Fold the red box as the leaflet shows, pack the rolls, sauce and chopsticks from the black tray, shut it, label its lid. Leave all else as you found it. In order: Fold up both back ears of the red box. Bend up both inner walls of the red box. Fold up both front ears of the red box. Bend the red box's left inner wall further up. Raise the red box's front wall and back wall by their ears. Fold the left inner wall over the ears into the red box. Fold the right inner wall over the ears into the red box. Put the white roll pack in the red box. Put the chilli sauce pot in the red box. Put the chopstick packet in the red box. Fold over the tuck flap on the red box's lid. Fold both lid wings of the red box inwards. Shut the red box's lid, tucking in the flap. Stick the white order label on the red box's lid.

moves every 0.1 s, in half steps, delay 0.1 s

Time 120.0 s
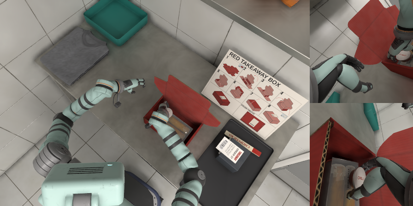C567 R520785355537593502495500600068t512499604i518580606m504579605e544748267 L483753374529594517419534452043t512489604i518433605m504433605e395760333

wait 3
R500482498
R500458498
R506434491500502500500
R514414483502504502500
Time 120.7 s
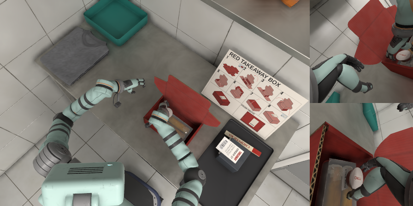C567 R520781355537593502495500600068t512499604i518580606m504579605e544747268 L483753374529594517419534452043t512489604i518433605m504433605e395760333

R530424464501508504500t500506500i499495500m500494500
R554456440501512506500t500512500i499490500m500489500
R572482426502516509500t500512500i500489500m500488500e556516439
R577494421502518509500t500510500i500490500m500495500e559518429
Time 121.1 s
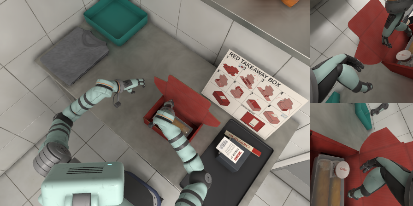C567 R526767347534594501500499600058t513504604i518575606m504574605e551746264 L483753374529594517419534452043t512489604i518433605m504433605e395760333

R579498421502518509500t500504500i500496500m500495500
R580500423502518511500t500499500m500499500
R582498432502518511500t500503500i500498500m500497500
R589498442500518508500t500501500
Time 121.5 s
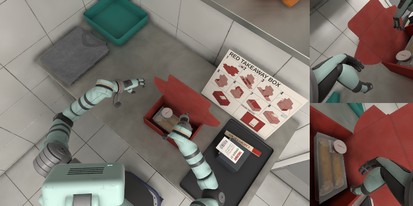C567 R543767331527596500513497599042t513512605i518567606m504567605e563750247 L483753374529594517419534452043t512489604i518433605m504433605e395760333

R598500456500516508500t500503500i500497500
R604500474501512506500t500507499i500494499m500497499
R608498485501512504500t500501500i500500499m500499500
R606496493501512504500t500499500i500501500
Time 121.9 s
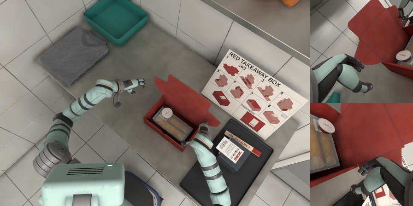C567 R564767321521598498525497597036t513515604i518563605m504564605e571749233 L483752374529594517419534452043t512489604i518433605m504433605e395760333

R606496494503510507500m500502500
R606498493503512507500
R605498488503514507500
R604496484505518507500
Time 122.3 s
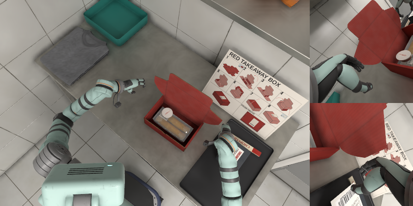C567 R588767320515599497533497594037t513514604i518564605m504565605e575744228 L483753374529594517419534452043t512489604i518433605m504433605e395760333

R604496476504520509500
R603496469504522511500
R600496463504522509500
R597496460502520509500
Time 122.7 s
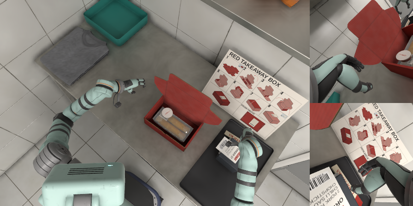C567 R608767316508600498545498590038t513514604i518564605m504565605e578740226 L483753374529594517419534452043t512489604i518433605m504433605e395760333

R586508462502516509500
R570526468503512505500
R546542477502508502500
R519550490
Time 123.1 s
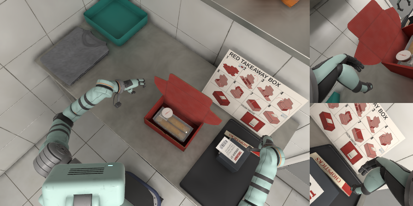C567 R630770307500600500557500582038t513514604i518564605m504565605e579737226 L483752374529594517419534452043t512489604i518433605m504433605e395760333

R500542498
R496518499
hold
hold
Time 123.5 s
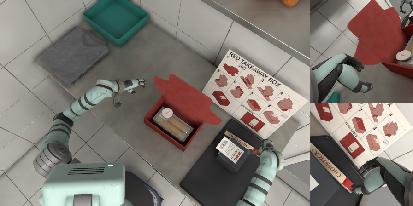C567 R633779306500600500558500581038t513514604i518564605m504565605e578739226 L483753374529594517419534452043t512489604i518433605m504433605e395760333

hold
hold
R496496501
R494496501
hold
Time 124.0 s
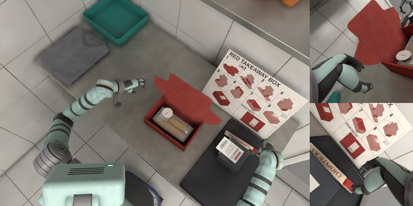C567 R632779306500600500558500581038t513514604i518564605m504565605e578739226 L483753374529594517419534452043t512489604i518433605m504433605e395760333

hold
hold
R500512498
R502528498
R504536499
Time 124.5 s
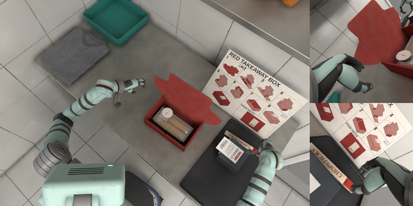C567 R632780306500600500558500581038t512514604i518564605m504565605e578740227 L483752374529594517419534452043t512489604i518433605m504433605e395760333

R502538498
R500540498
R498536498
R498524498
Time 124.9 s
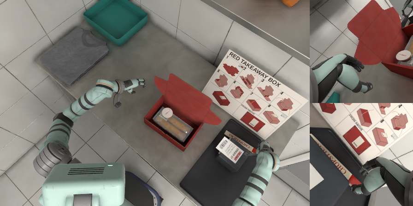C567 R633789306500600500558500581038t513514604i518564605m504565605e576743229 L483753374529594517419534452043t512489604i518433605m504433605e395760333

R498514500
hold
R498498500
Rt500503500i500497500m500498500
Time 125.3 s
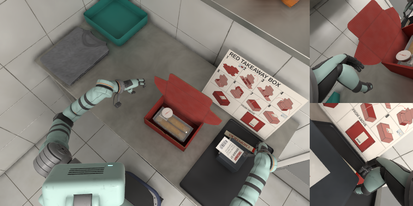C567 R633793306500600500558500581038t513514604i518564605m504565605e575744230 L483752374529594517419534452043t512489604i518433605m504433605e395760333

Rt500505500i500495500m500496500
Rt500505500i500495500m500496500
Rt500504500i500494500m500496500
Rt500504500i500494500m500496500
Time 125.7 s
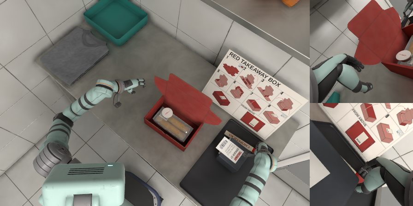C567 R633793307500600500558500581029t513519604i518560605m504561605e575744230 L483753374529594517419534452043t512489604i518433605m504433605e395760333

Rt500504500i500494500m500496500
Rt500501500m500496500
Rt500499500i500499499m500496500
Rm500496500
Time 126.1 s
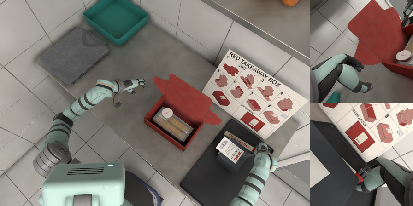C567 R633793307500600500558500581024t513520605i518556606m504557605e575744230 L483752374529594517419534452043t512489604i518433605m504433605e395760333

Rm500498501
Rt500506499i500495500m500501500
Rt501512498i500492499m500499499
Rt501515497i500491498m500497498
Rt501513497
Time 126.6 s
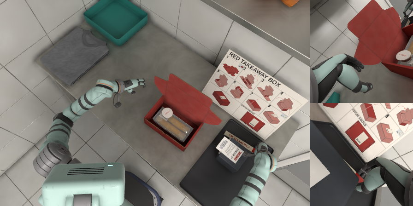C567 R633793307500600500558500581022t513520605i518555606m504556605e575744230 L483752374529594517419534452043t512489604i518433605m504433605e395760333

Rt501513497i499490497m500495499
Rm500496499
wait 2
R498484498
R498470498
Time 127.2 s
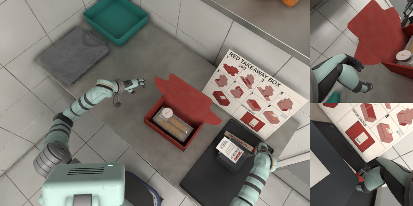C567 R633793307500600500558500581021t513521605i517554606m504555605e575744230 L483753374529594517419534452043t512489604i518433605m504433605e395760333

R497448497
R494430499
R488414499
R474408498
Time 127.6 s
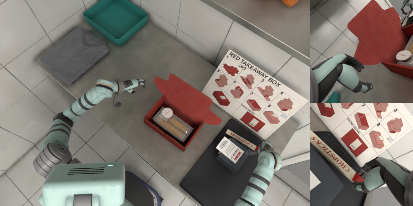C567 R633781306500600500558500581021t513521605i517554606m504555605e577741227 L483752374529594517419534452043t512489604i518433605m504433605e395760333

R443430498
R412462499
R397482502500502502500
R393490501
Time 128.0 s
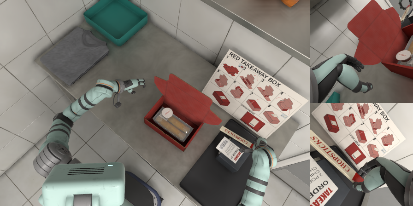C567 R619769307501600500559500581021t513521605i517554606m504555605e579740221 L483753374529594517419534452043t512489604i518433605m504433605e395760333

R391496501
R391498501
R392496507
R391494513500500502500
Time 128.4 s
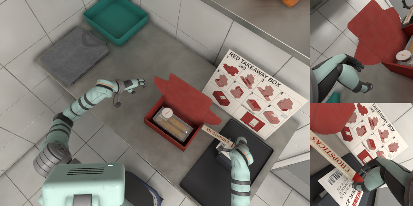C567 R596768307500600500559500581021t513521605i517554606m504555605e577744217 L483752374529594517419534452043t512489604i518433605m504433605e395760333

R395494520
R397494529500502500500
R400494537
R401492542
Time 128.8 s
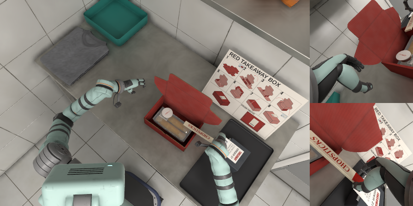C567 R573768313501600500560499580021t513521605i517554606m504555605e574747223 L483752374529594517419534452043t512489604i518433605m504433605e395760333

R399494539500500502500
R401498533
R404500526
R410502519
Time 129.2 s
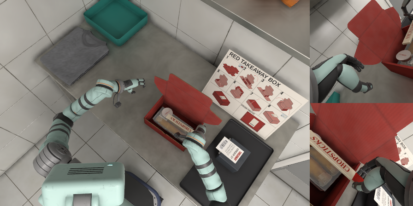C567 R551767321500600500560500580021t513521605i517554606m504555605e568750238 L483753374529594517419534452043t512489604i518433605m504433605e395760333

R432500512
R458500505
R480498500
hold
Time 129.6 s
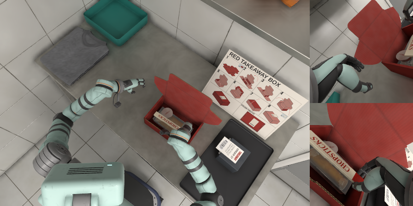C567 R538768324500600500560500580021t513521605i517554606m504555605e561753246 L483753374529594517419534452043t512489604i518433605m504433605e395760333

hold
hold
hold
R500498498500502500500
R503498497
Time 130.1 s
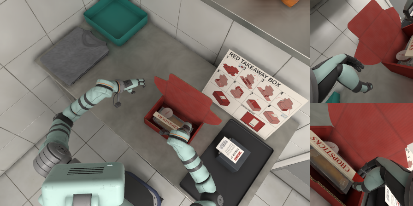C567 R538768324500600500560500580021t513521605i517554606m504555605e561753247 L483753374529594517419534452043t512489604i518433605m504433605e395760333

hold
hold
hold
R500506498
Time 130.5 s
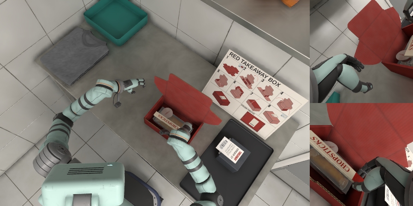C567 R539768324500600500561500579021t513521605i517554606m504555605e561753247 L483753374529594517419534452043t512489604i518433605m504433605e395760333

R502520500
R502532500
R500540498
R501546496
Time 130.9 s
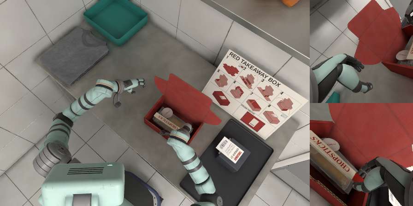C567 R539774324500600499561500579021t513521605i517554606m504555605e560754245 L483753374529594517419534452043t512489604i518433605m504433605e395760333

R501548496
R500538498
R498524498
R498516498
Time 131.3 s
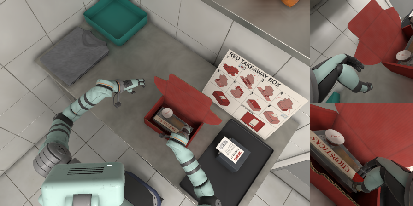C567 R539784324500600499561500579021t513521605i517554606m504555605e559757242 L483753374529594517419534452043t512489604i518433605m504433605e395760333

R500510498
R500504498
hold
hold
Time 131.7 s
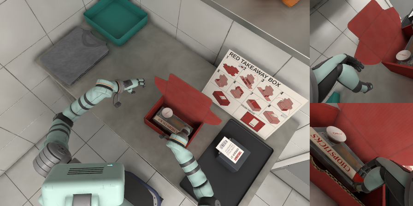C567 R539786324500600500561500579021t513521605i517554606m504555605e559758241 L483753374529594517419534452043t512489604i518433605m504433605e395760333

Rt500510498i500492498m500498499
Rt500503500i500497500m500499500
Rt500499500i500501500m500501500
Rt500499500i500502500m500501500
Rt500499500i500502500m500502500
Rt500498500i500503500m500503500
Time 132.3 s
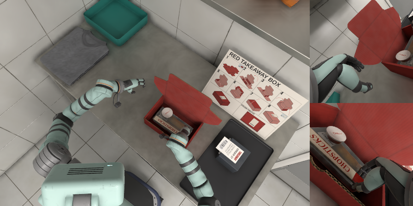C567 R539786324500600500561500579024t512519605i518555606m504556605e559758241 L483753374529594517419534452043t512489604i518433605m504433605e395760333

Rt501495500i500508500m500506500
Rt501495499i500510499m500506500
Rt500497500i500509499m500505500
Rt500499500i500504500
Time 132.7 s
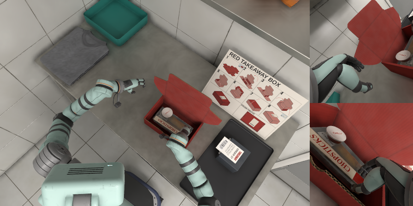C567 R539786324500600500561500579036t513514605i518564605m504562605e559758241 L483753374529594517419534452043t512489604i518433605m504433605e395760333

Ri500499500
hold
R498492498
R498472498
R500446498
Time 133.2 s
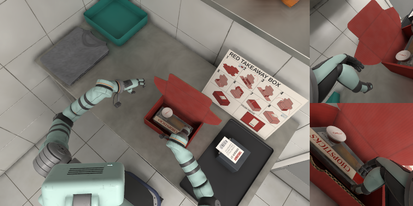C567 R539786324500600500561500579038t513514605i518565605m504564605e559758241 L483753374529594517419534452043t512489604i518433605m504433605e395760333

R500418500502500498500
R499400504t500504500i500498500m500497500e504470536
R497394516505500495500t500506500i500496500m500495500e502462548
R492394525510502492500t500506500i500496500m500495500e496460554
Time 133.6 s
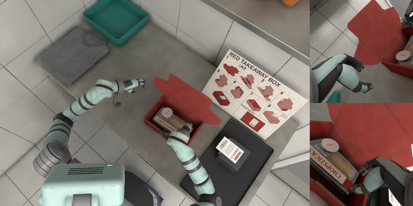C567 R539770325501600501561499579037t513515605i518564605m504564605e560754246 L483752374529594517419534452043t512489604i518433605m504433605e395760333

R491398531512502490500t500505500i500496500m500495500
R492398535513502488500i500496500 L501498496
R492398535515502489500t500504499i500498500m500499500 L512504484500504502500
R492400535515502489500t500508498i500496499m500498499 L527512469499508504500
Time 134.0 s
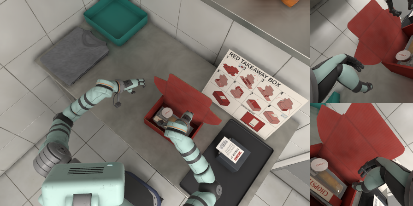C567 R538750331507599508561490578026t513520605i517560605m504558605e558745258 L483753374529594517419534452043t512489604i518433605m504433605e395760333

R500402537515504489500t500501500i501500500m500499500 L543520452499514504500
R507404542517504487500t500498500i500499500 L554528440497520505500
R520412549515502487500i500500501 L559532435496520507500
R532420552515502489500 L557530437496520507500e545516491
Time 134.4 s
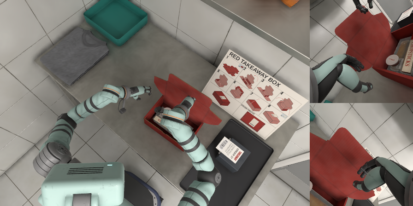C567 R538726342517597520562474574020t513524604i518557605m504556605e556732269 L492758364528595513414531460043t512489604i518433605m504433605e400761332

R533436544514502491500 L546524447497516503500
R528454533512500492500 L533516460498512502500
R517474518 L517506477500506502500
hold
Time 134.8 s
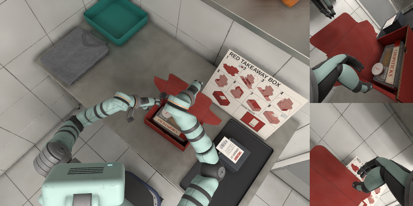C567 R545712353524593527560464571022t513522604i518557606m504556605e556720272 L502764353525596508408526470043t512489604i518433605m504433605e407764330

hold
hold
hold
hold
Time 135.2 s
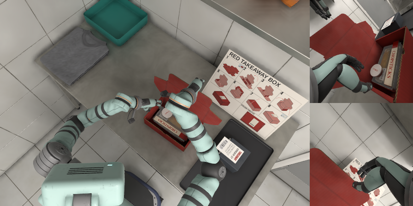C567 R545711354524593529560463571022t513522604i518557606m504556605e557719272 L503764353525597508408526471043t512489604i518433605m504433605e408764330

R499498496 L498498500
hold
R499498496
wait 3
Re482522508
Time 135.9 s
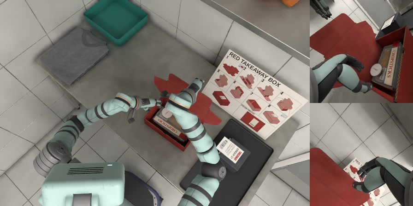C567 R545712354524593529560463571022t513522604i518557606m504556605e557719272 L502764353525597508408526470043t512489604i518433605m504433605e408764330

Re460546516
Re449552517
Re447546517
Re461530512
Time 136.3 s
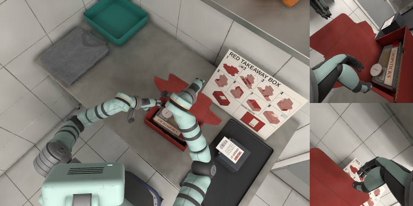C567 R545712354524593529560463571022t513522604i518557606m504556605e550727275 L502764353525597508408526470043t512489604i518433605m504433605e408764330

hold
R501496496
hold
hold
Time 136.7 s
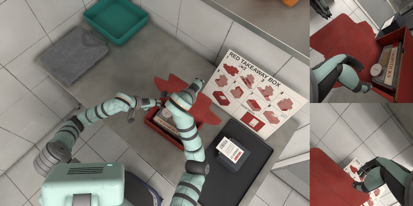C567 R545712354524593529560463571022t513522604i518557606m504556605e544731276 L502764353525597508408526470043t512489604i518433605m504433605e408764330

R507512506e516498493 L500510498
R512530513e523502487 L499522496
R512544509502500498500e522514482 L499526496
R507548504505500495500 L499524496
